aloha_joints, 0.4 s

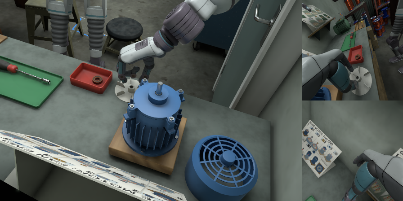R joints 84 37 -62 115 47 -97 64, 682 -70 364, 0 0 -100, 100 0 0, 119, tips 21 -14 152, 30 130 154, 6 130 155. L joints 97 72 -118 109 117 -37 -69, 501 315 62, 0 0 -100, -14 99 0, 20, tips 21 -30 153, 22 -86 155, 8 -54 93. Torso joints 539. Base. Camera 1102 328 621, -68 6 -73, -4 99 12
[1.701, 1.257, -2.056, 1.908, 2.038, -0.643, -1.202, 0.17, 0.021, -0.030, 0.153, 0.022, -0.086, 0.155, 0.008, -0.054, 0.093, 1.461, 0.651, -1.074, 2.016, 0.816, -1.691, 1.117, 1.00, 0.021, -0.014, 0.152, 0.030, 0.130, 0.154, 0.006, 0.130, 0.155, 0.539, 0.000, 0.000, 0.000]

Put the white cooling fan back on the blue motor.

[1.675, 1.245, -2.054, 1.897, 2.037, -0.622, -1.211, 0.16, 0.021, -0.030, 0.153, 0.022, -0.086, 0.155, 0.008, -0.054, 0.093, 1.461, 0.650, -1.074, 2.015, 0.816, -1.691, 1.117, 1.00, 0.021, -0.014, 0.152, 0.030, 0.130, 0.154, 0.006, 0.130, 0.155, 0.539, 0.000, 0.000, 0.000]
